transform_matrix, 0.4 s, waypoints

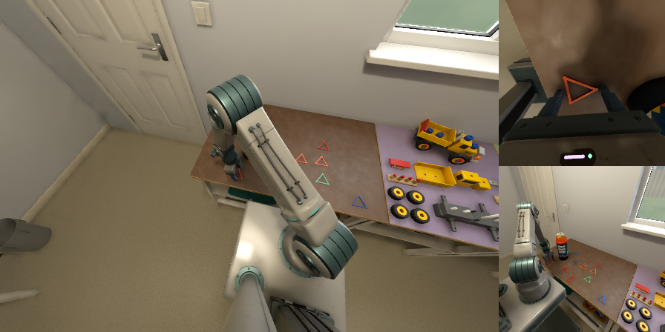R 356 322 754, 0 -21 -98, 100 0 0, 73. Base. Camera -13 166 1538, 47 12 -87, 24 -97 0
matrix: 0.001 1.000 0.001 0.356 0.978 -0.001 -0.208 0.322 -0.208 0.001 -0.978 0.754; gripper: 0.073
base: 0.000 0.000 0.000

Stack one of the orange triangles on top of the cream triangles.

matrix: 0.001 1.000 0.001 0.356 0.978 -0.001 -0.208 0.322 -0.208 0.001 -0.978 0.759; gripper: 0.050
